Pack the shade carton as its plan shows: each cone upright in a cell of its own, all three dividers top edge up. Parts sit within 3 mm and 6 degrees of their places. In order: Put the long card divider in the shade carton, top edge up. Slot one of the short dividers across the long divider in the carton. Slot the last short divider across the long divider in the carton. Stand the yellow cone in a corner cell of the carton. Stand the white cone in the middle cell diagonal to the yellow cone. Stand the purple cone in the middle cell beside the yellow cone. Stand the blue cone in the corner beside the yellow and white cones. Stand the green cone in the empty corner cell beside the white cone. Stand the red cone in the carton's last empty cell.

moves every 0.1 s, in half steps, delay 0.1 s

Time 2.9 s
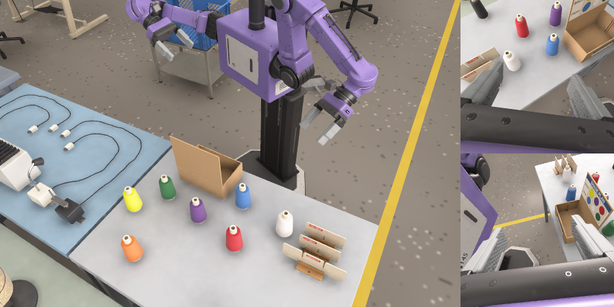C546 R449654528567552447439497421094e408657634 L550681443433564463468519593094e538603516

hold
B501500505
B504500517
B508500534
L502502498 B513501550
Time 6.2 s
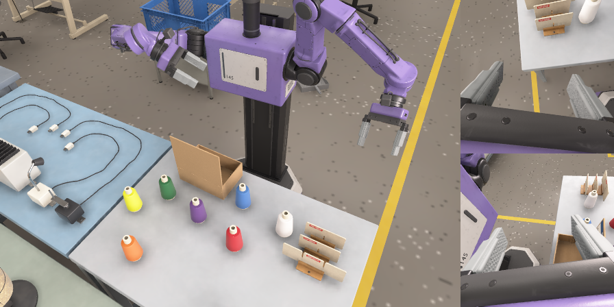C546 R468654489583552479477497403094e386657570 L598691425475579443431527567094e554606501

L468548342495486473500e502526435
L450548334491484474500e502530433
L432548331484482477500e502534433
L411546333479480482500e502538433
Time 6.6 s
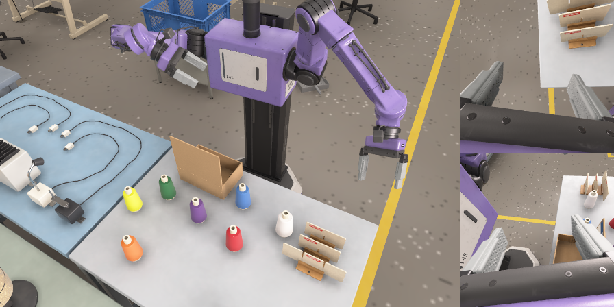C546 R468654489583552479477497403094e386657570 L592699398492579439431540560094e554611490

L393542340476478487500e505542432
L379536351472474495500e506544434
L369528364471470503500e510546437
L365520381470464511500e513548439
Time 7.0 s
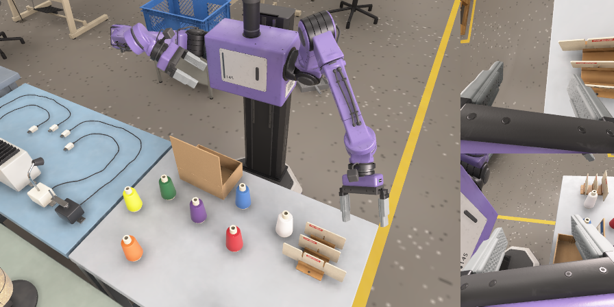C546 R468654489583552479477497403094e386657570 L576705375504571430427550547094e554617481

L370508399468458517500e519550442
L381500419471452523500e522552445
L396492438474446530500e522554449
L412488457477440534500e515554454
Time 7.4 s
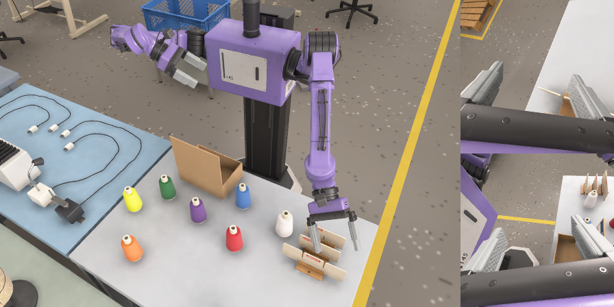C546 R468654489583552479477497403094e386657570 L553707358518559421413546515094e557627469

L431488477483434537500e514554458
L452490495488432541500e513552462
L470494509494430542500e516550466
L486496520501430541500e515546472
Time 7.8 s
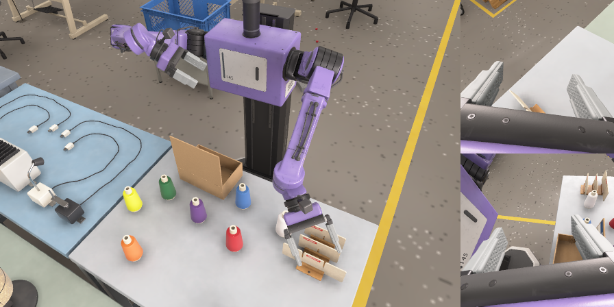C546 R467654489583552479477497403094e386657570 L543706355534559427406525476094e559636462

L496500530505430540500e517544475
L503504537509434538500e516540479
L506506542511436537500e516538481
L508508542514442535500e515534483
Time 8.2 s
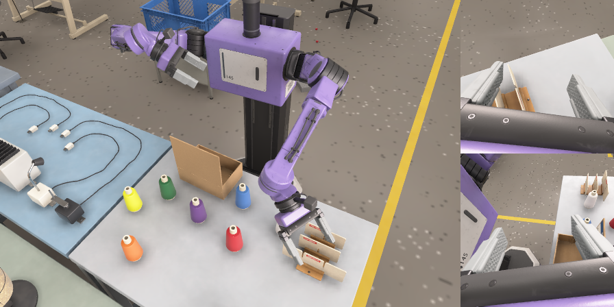C546 R468654489583552479477497403094e386657570 L543706361545571445419507442094e562643458

L510508543515446531500e515530486
L509508538515454527500e512526488
L506506534514460523500e510522492
L505506529513468519500e507518493
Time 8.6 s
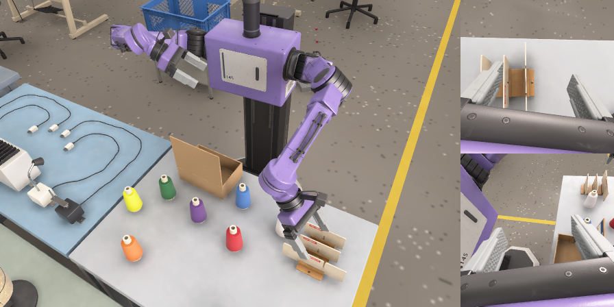C546 R468654489583552479477497403094e386657570 L544707367545582465439500421094e564648456

L502504523510478514500e505512495
L501502514507486507500
hold
hold
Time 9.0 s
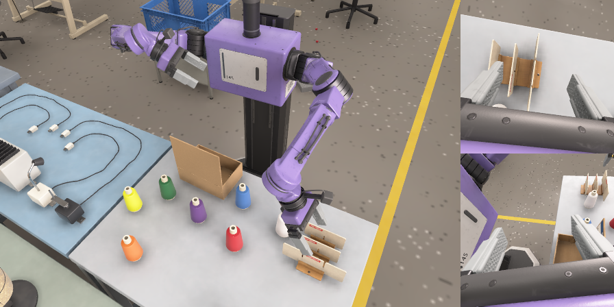C546 R468654489583552479477497403094e386657570 L544708370543586474447500415094e565649455

hold
L502510500500500500460
L502522498500500502460
L505546497500498502460
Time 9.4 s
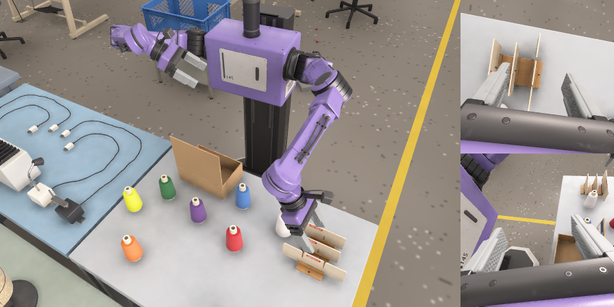C546 R468654489583552479477497403094e386657570 L545709370543586474448500415054e565650455

L507562495
L509578496
L509582496
L507584495
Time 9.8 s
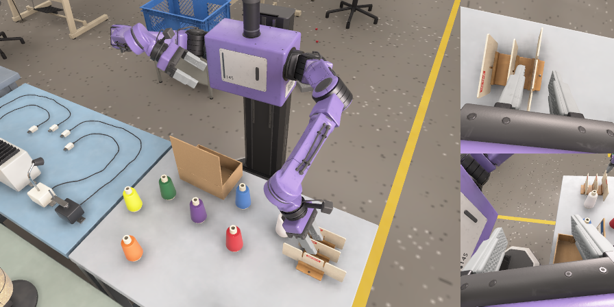C546 R468654489583552479477497403094e386657570 L546720369543587474448500414036e565655453

L507582495
L505572497
L504558499
L502536498
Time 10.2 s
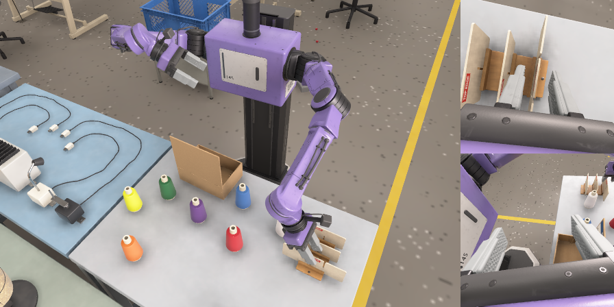C546 R468654489583552479477497403094e386657570 L547733369543587474448500414036e564662452

hold
L500506500
hold
L500500500500500500464
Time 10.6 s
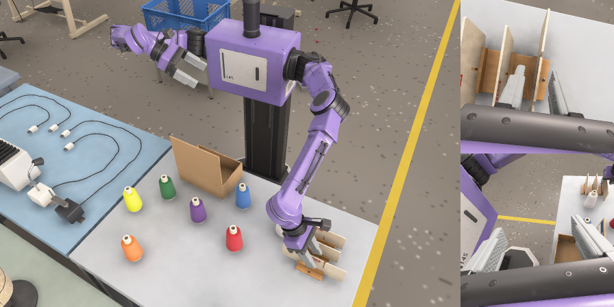C546 R468654489583552479477497403094e386657570 L547735369543587474448500414036e564663452

hold
hold
hold
R500500502 L500498502
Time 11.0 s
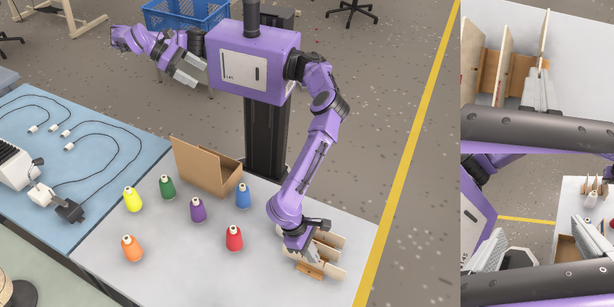C546 R468654489583552479477497403094e386657570 L547735368543587474448500414002e564663452

R496502511501504504500 L500486502
R491502525502508509500 L500470502
R482504543507518518500 L495444503
R477504561510524524500 L490420510
R471506568513530529500 L473404527
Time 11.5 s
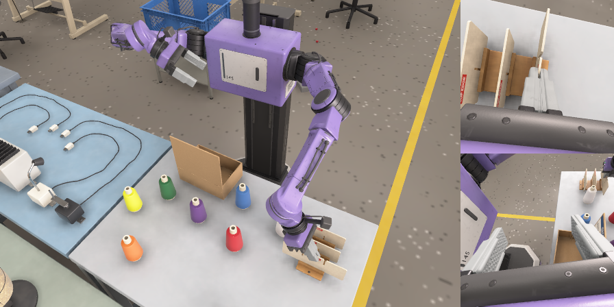C546 R466654492580556476473498404094e386657573 L547732368543587474448500414002e565661452

R471506570513532531500 L455398547
R471506570515532529500 L439404568
R471506570517530530500 L432416583
R470504572519530528500 L431428597
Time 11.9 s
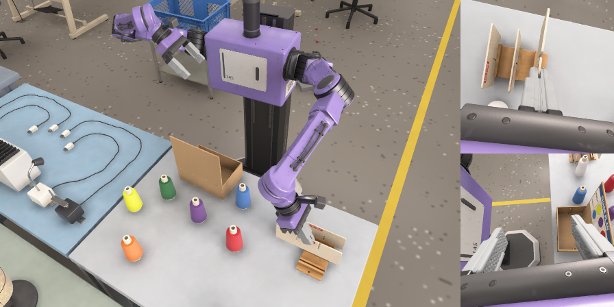C546 R461655505562571467454499411094e386654587 L539713376543587473448499415002e567647456

R470504572519530528500 L434440606500502500500
R476504563518524524500 L436448612
R481502549513518517500 L438456617
R490502531 L437462619
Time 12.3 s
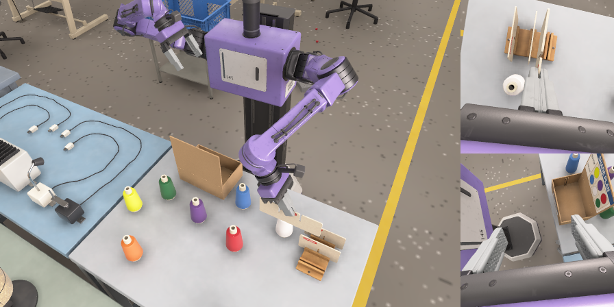C546 R456656516545583466440499420094e387652593 L528703394542586472447499415002e569637461

L437470620
L435476622502500498500
R500500500502500500500 L434482624
L432486624
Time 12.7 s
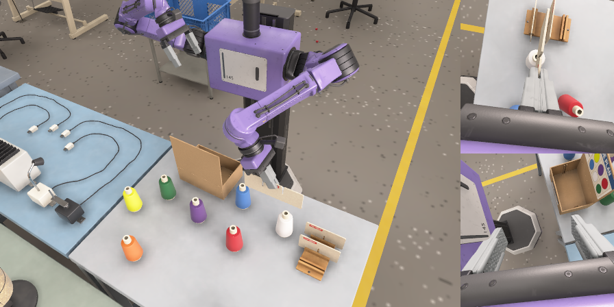C546 R455656519542585467438500421094e388652594 L517698414542586472447499415002e567631465

L429492621502500500500
L425496618
L420502615502502500500
L414510612
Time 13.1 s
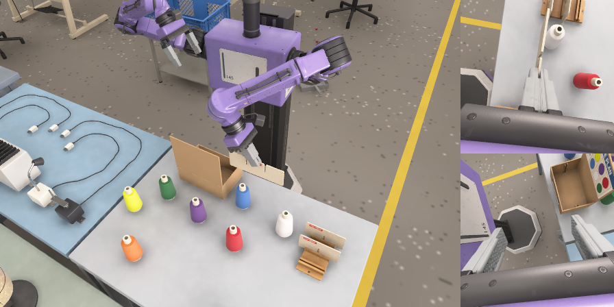C546 R455656519542585468438500421094e388652594 L506696434543586472447499415002e560628468

L407516607
L400524597
L396530590
L390542577
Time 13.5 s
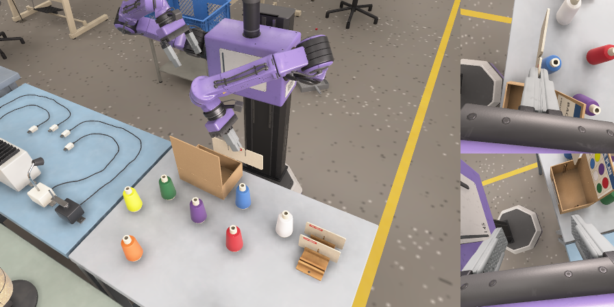C546 R455656519542585467438500421094e388652594 L490699451543586472446500416002e545629470

L390552567
L401568549502502502500
L418576534
L448572519
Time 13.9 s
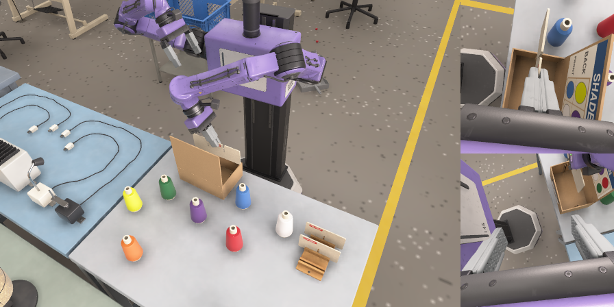C546 R455656519542585467438500421094e388652594 L473707461543586472446500416002e528637473

L474556509
L491534502
hold
L500506500
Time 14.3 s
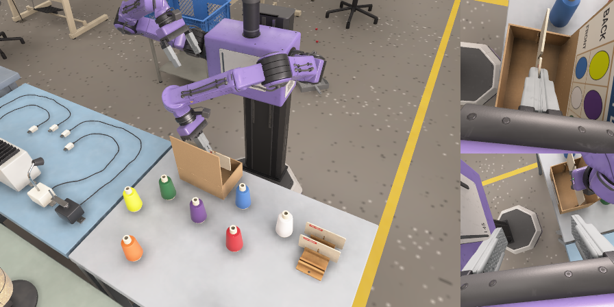C546 R455656519542585467438500421094e388652594 L468716463542586473446500416002e524642472

hold
hold
hold
L502508498
L502518498
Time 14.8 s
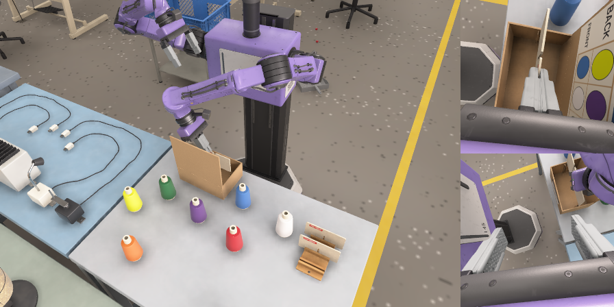C546 R455656519542585467438500421094e388652594 L468716463542587473445500416002e524642472

L502528498
L500534500
L500538500
L500538500
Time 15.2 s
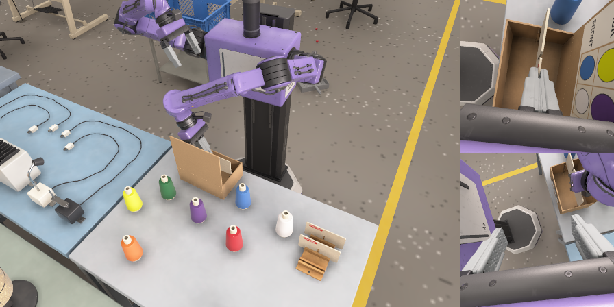C546 R455656519542585467438500421094e388652594 L468721463542587473446500416002e524645471

L500540500
L500538500
L500538500e490514500
L500538500e490516500
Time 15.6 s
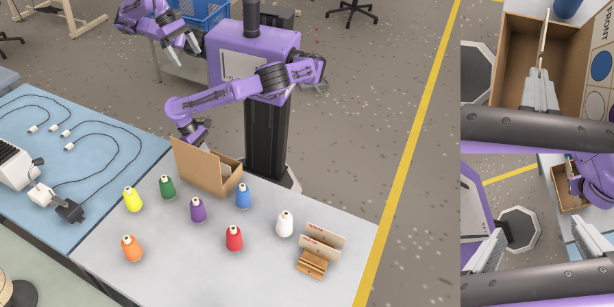C546 R455656519542585467438500421094e388652594 L468728463542587473446500416002e522648470

L500538500e490518498
L500536502
L500530500
L500524500
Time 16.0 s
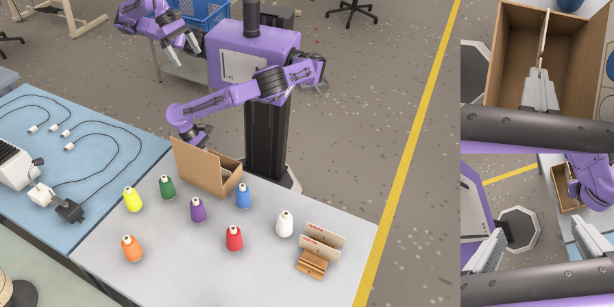C546 R455656519542585467438500421094e388652594 L468734463542586473446500416002e521651469

hold
hold
hold
L502500500
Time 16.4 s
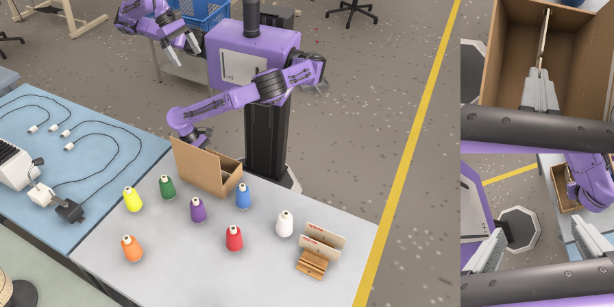C546 R455656519542585467438500421094e388652594 L468736463542587473445500416002e521653469

hold
hold
L500500500498500500524
hold
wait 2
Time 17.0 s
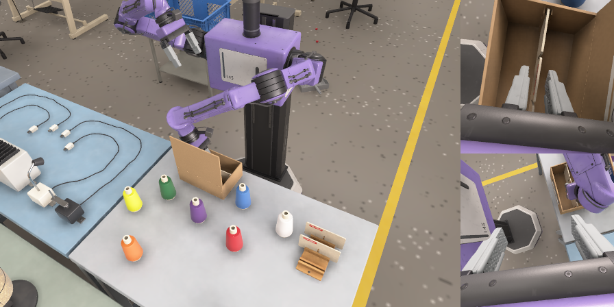C546 R455656519542585467438500421094e388652594 L468736463542586472445499416026e520653469

L500492500
L500480500
L500460500
L502440500
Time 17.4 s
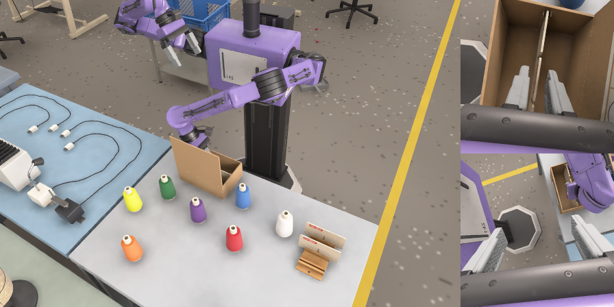C546 R455656519542585467438500421094e388652594 L468734463542586472445499416026e521651470

L514426499
L535420496
L563422489502500500510
L589428480
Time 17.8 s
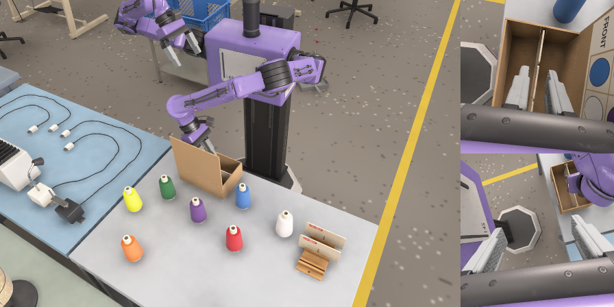C546 R455656519542585467438500421094e388652594 L473721462542586472445499416034e528642469

L608438467
L616448454500498498500
L618458443
L616466434
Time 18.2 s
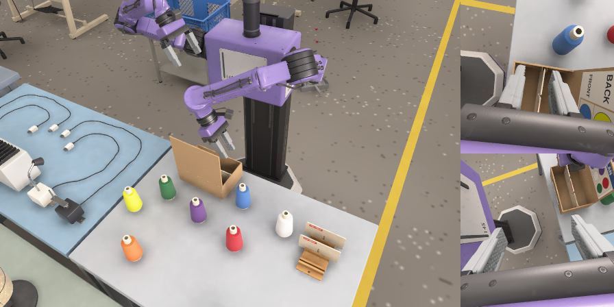C546 R455656519542585467438500421094e388652594 L491712456541587472446499416036e546634466

L612474425500498498500
L608482414
L601488405
L594494398500498500500
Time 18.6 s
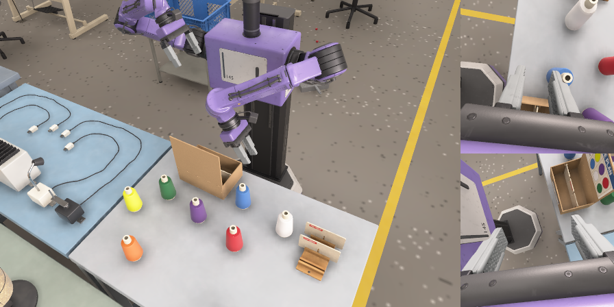C546 R455656519542585467438500421094e388652594 L509708442542587473446500416036e565632465

L587498394
L582504389
L576510384
L573516381498498498500
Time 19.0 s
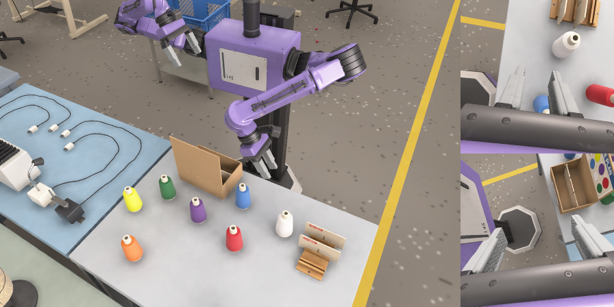C546 R455656519542585467438500421094e388652594 L523708425542587474447500415036e576634464

L569522379
L565530380
L565540382
L564548384500500500500
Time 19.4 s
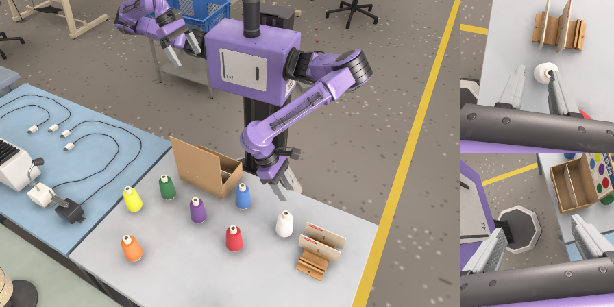C546 R455656519542585467438500421094e388652594 L534712405542587474448500415036e578639462

L561554389
L559558399
L550552416498500500500
L540542438
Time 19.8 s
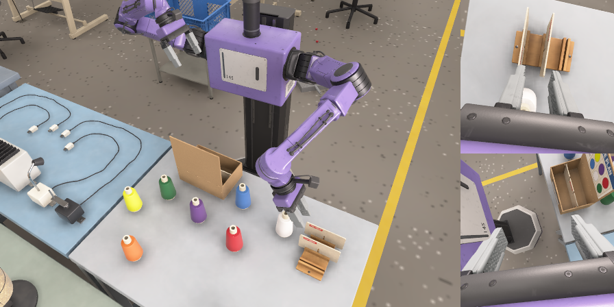C546 R455656519542585467438500421094e388652594 L543721388542587475448501414036e577647457

L525526462
L513514482498500500500
hold
hold
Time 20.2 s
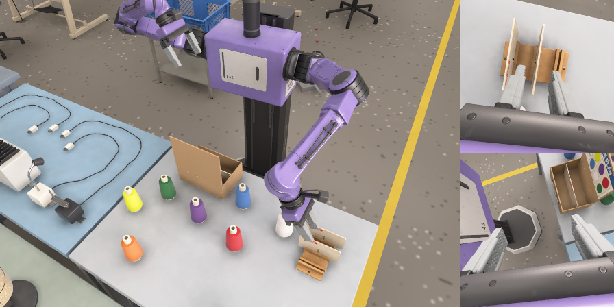C546 R455656519542585467438500421094e388652594 L547725383542587474448500414036e577650456

hold
L500508500
L500516498
L502534498
L505546497
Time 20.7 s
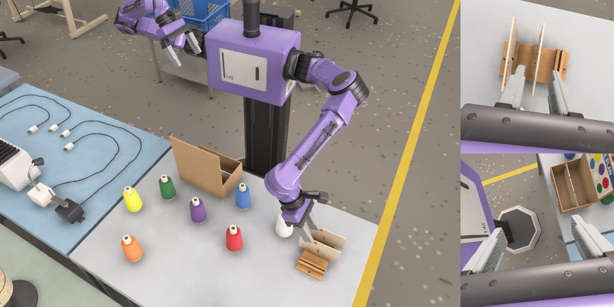C546 R455656519542585467438500421094e388652594 L547726383542587474448500414036e577651456

L504552499
L504546499
L502530498
hold
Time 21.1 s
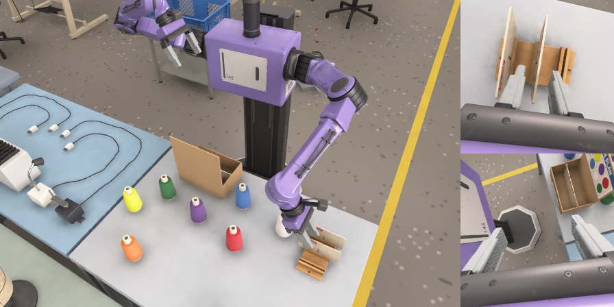C546 R455656519542585467438500421094e388652594 L547734383543587474448500414036e576654455

L500504500
hold
L500500502500500500464
L500500500
hold
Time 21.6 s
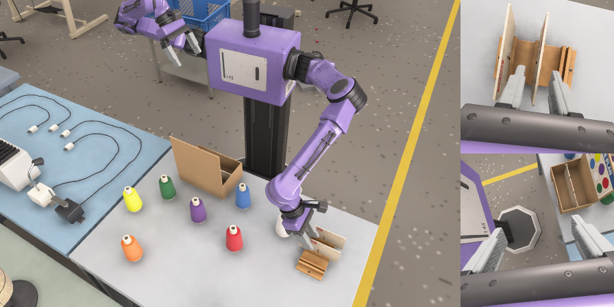C546 R455656519542585467438500421094e388652594 L547735383542587474448500414024e576655454

hold
L500498500
L500486500
L500468500
L500440502500506500500
